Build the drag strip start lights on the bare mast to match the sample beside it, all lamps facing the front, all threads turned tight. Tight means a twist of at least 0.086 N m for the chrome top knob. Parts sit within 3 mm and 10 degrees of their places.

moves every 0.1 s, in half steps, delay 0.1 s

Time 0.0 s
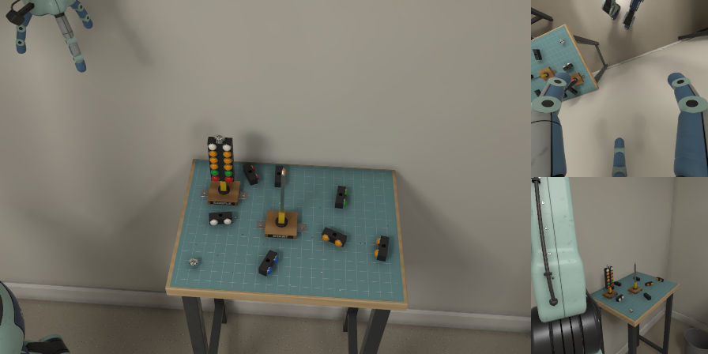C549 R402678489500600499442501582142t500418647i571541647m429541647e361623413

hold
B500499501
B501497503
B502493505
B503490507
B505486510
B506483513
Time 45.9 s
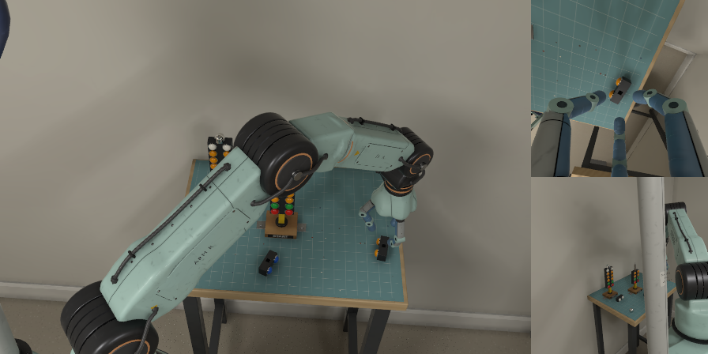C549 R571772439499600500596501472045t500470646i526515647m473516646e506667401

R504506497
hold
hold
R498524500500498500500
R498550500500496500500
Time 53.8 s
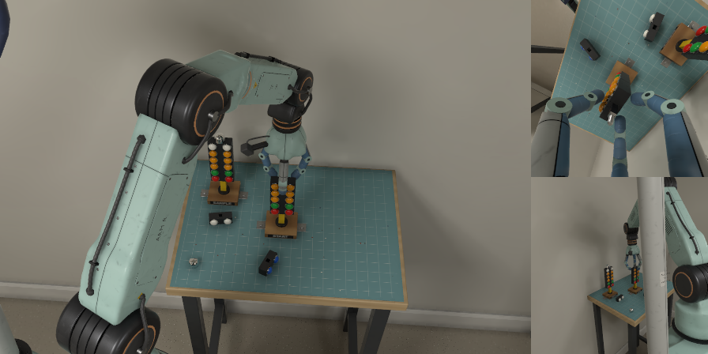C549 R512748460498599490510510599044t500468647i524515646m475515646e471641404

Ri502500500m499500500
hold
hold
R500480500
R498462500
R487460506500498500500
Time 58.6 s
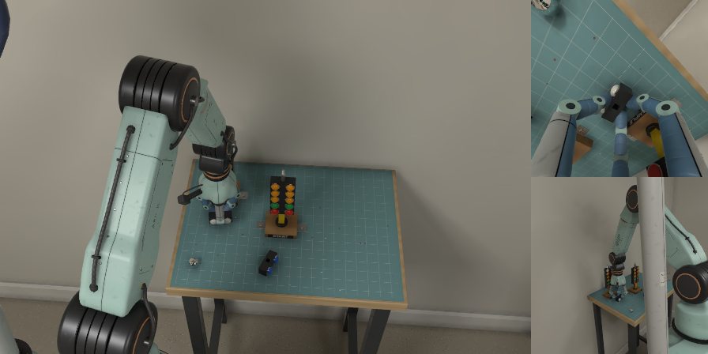C549 R475784465500600500492500600020t500479646i515510644m488510644e461649418

R500476498t500509497i496496498m505494497
R502452498
R508420497498502500500
R513396496496504501500
R522384496496504501500
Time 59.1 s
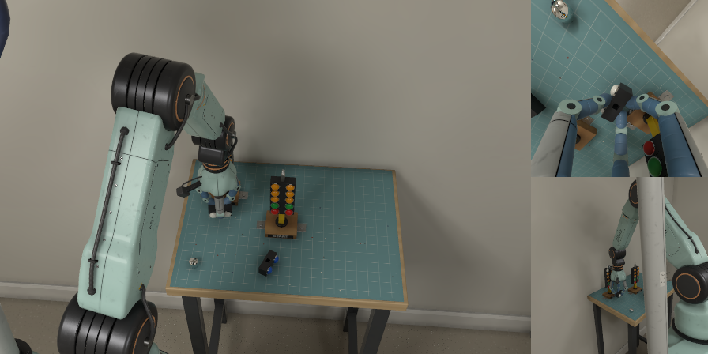C549 R476771464500600500493500600020t500479647i514510644m489510644e459640409

R532382499496504501500
R545386501496506501500
R560392504496508499500
R577408510496508499500
R591422513494508499500
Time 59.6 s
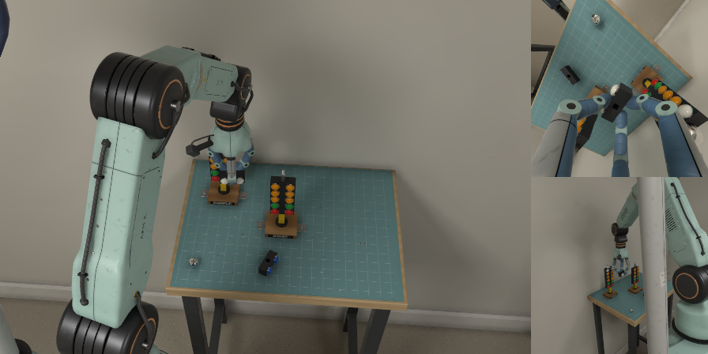C549 R488741464500600497499503600020t500479647i514510644m489510644e459633397

R599440512494510499500
R597454510494510499500
R573470502494510499500
R544482497496508499500i497495498m503493497
R520492497
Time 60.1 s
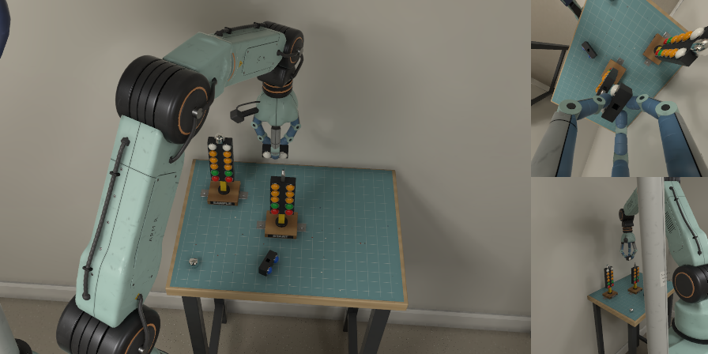C549 R510727466499600492508508599020t500479647i514510644m489510644e467637401

hold
hold
hold
R502510488
R504520473498498502500
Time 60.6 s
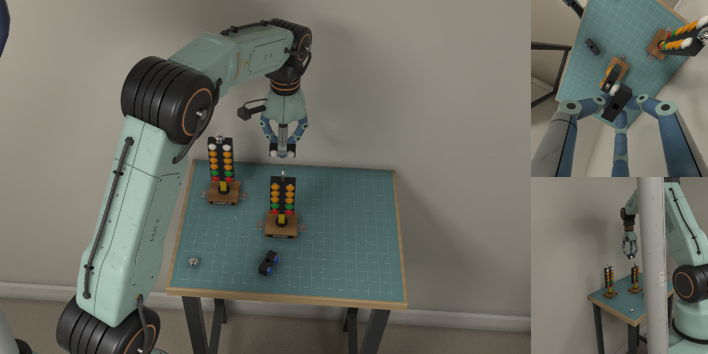C549 R512728464500600492509508599020t500479647i514510644m488510644e467637400

R503524471
R502526477t500510496i498494499
R500524488
R499522496
R500522500t500509496i496496497m504495497
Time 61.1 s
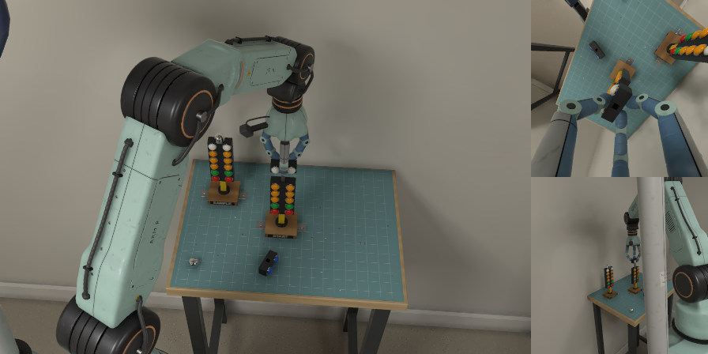C549 R512734459499600491508509599020t500479647i514510645m489510644e468637399

R500524500
R500526500
R500528500
R500524500
R500518500
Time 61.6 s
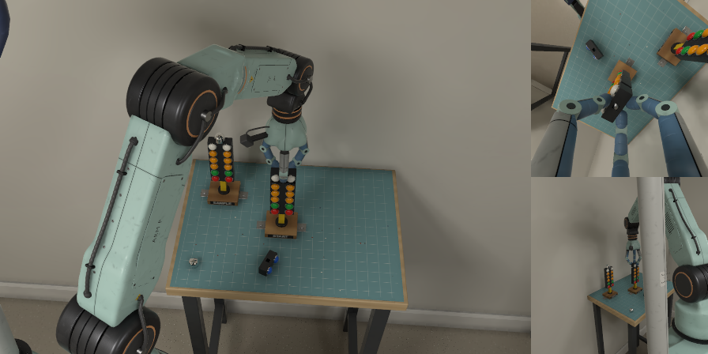C549 R512741459499600491508509599020t500479647i514510644m489510644e469639401

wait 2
Rt500507498i498497499m503496499
Rt500502499i499499499m501498499
Rt500499500i501500500m499500500
Rt500497500i503501500m497501500
Rt500495499i505502500m495502500
R500502500t500492500i511505502m487505502
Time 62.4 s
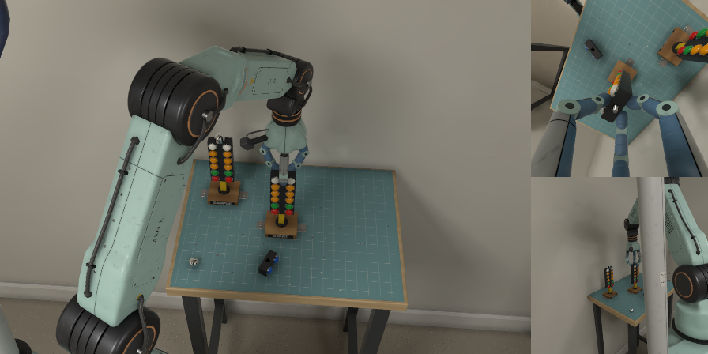C549 R512742459499600491508509599024t500476647i515511643m488511644e470639402

Ri511504502m488504502
Rt500497500i507502502m491503502
hold
Ri501500501m498500501
hold
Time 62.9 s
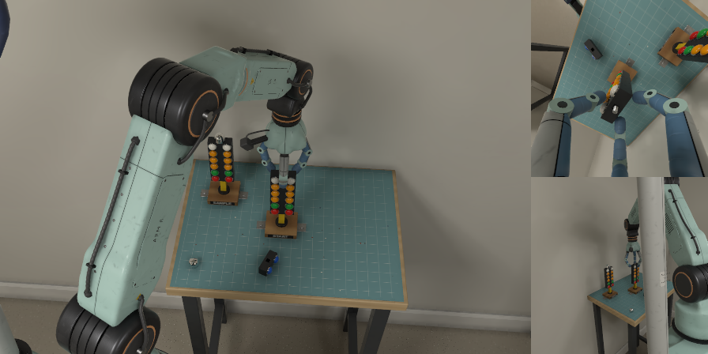C549 R512742459499600491508509599044t500470646i526515646m474515646e470639402

hold
R500480500
R496460499
R474454490500494502500
R450462482502486502500t500503500i497498500m502498500
R422482470504478501500t500503499i496498499m504497499
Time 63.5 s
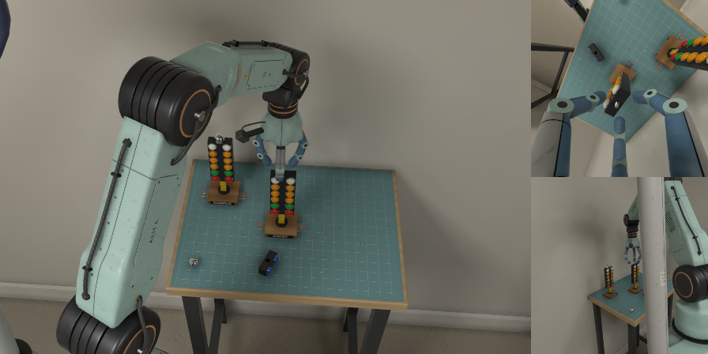C549 R507734458498600492503508600043t500470646i526515646m474515647e465634397

R402504458504470501500t500503500i498499500m502499500
R400530450504468501500t500502500i497498499m504498499
R408552448506468501500t500498501i501500501m500500501
R417570449504470501500t500502499i496498499m504498499
R423580450504472501500t500500501i501500501m499501501
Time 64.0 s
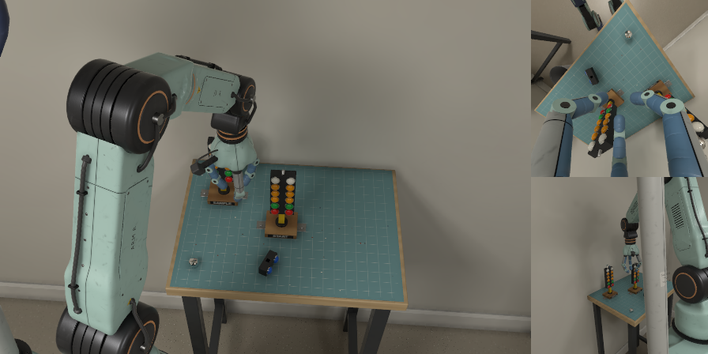C549 R481744445500600497474503597037t500473646i523513646m478513646e454626385

R429586453504474501500
R436588454504478501500t500499501i502501501
R438592458502482502500
R448586466502486502500m499500500
R464572476502492500500
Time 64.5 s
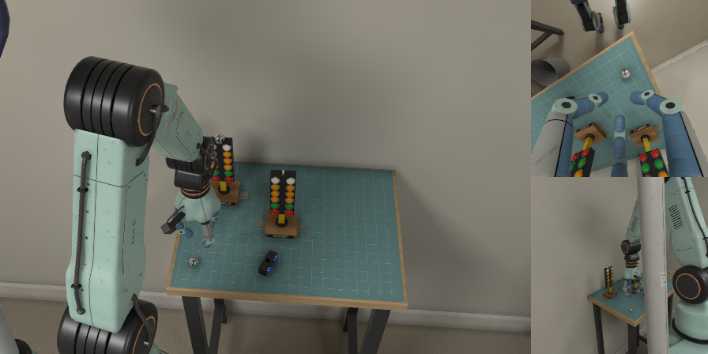C549 R465765434500600499457501590038t500473647i523513647m477513647e453628390

R480552487500496500500
R491526495
hold
hold
R498518500
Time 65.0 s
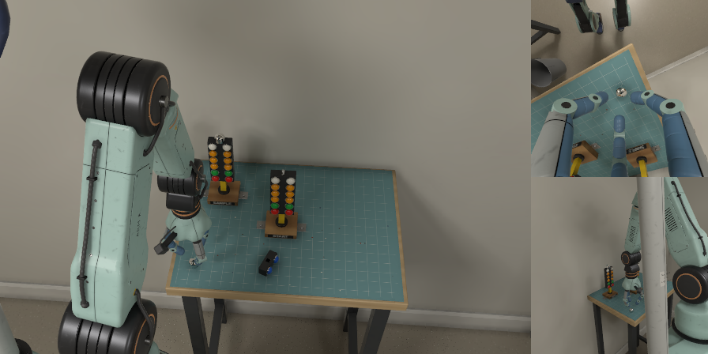C549 R461775431500600500454500589038t500473647i523513647m477513647e454632398

R496538501
R496544501
R498540500
R500530500
R500520500
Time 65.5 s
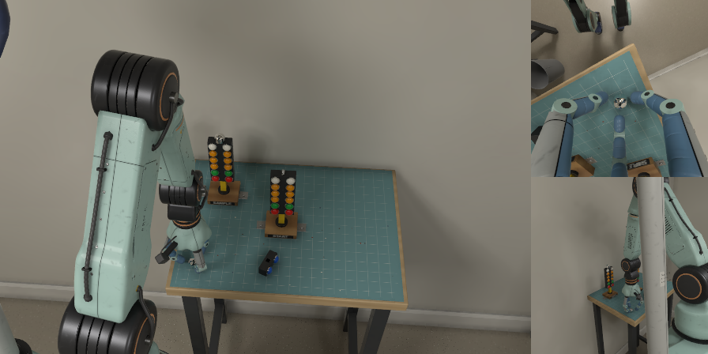C549 R460785431500600499454500589038t500473647i523513647m476513647e456639408

R500510500
hold
hold
Rt500506500i495498500m505498500
hold
Rt500506500i495497500m505497500
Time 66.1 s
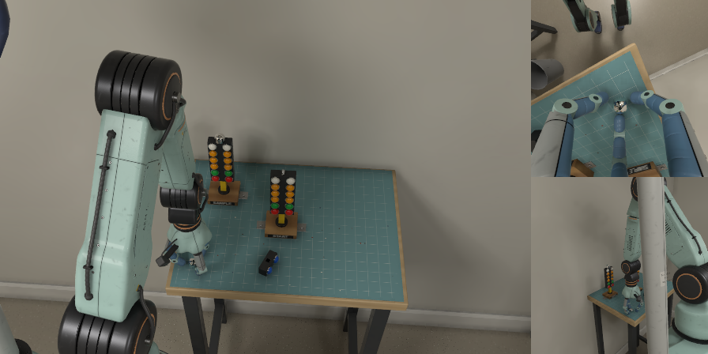C549 R461786431500600500454500589032t500476647i521512647m479512647e456639409

Rt500506500i495497500m505497500
Rt500506500i495497500m505497500
Rt500507499i495497500m505497500
Rt500507499i499500499m501499499
Rt500502499i497499499m503499499
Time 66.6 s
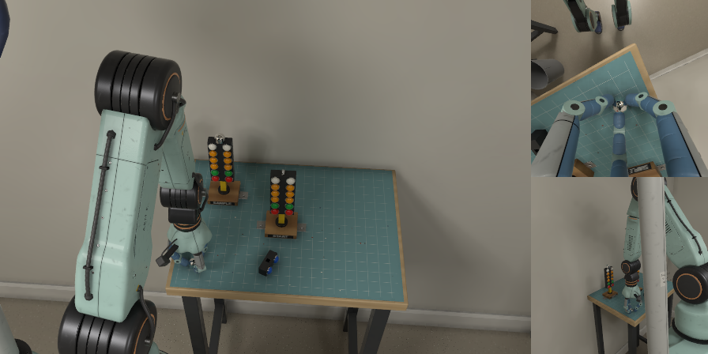C549 R460786431500600500454500589021t500483647i517509647m483509647e456639409

Rt500505497i492497496m508497496
Rt500509496i487492494m513493494
Rt500511495i484491492m516491492
hold
Rm515492492
